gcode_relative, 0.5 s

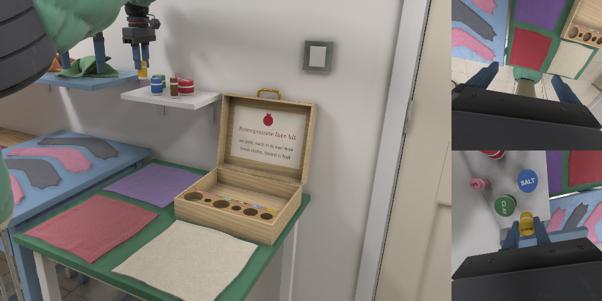R 879 235 1139, 1 -1 -100, -100 -1 -1, 29. L 566 159 1184, 0 0 -100, 1 -100 0, 110. Base. Camera -117 -612 1337, 82 44 -37, 47 -88 1

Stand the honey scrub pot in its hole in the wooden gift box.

T1 G91 G1 X-48.2 Y-79.5 Z21.5 A0.1 B0.1 C0.0 S22.5
T2 G91 G1 X-0.4 Y-0.6 Z0.3
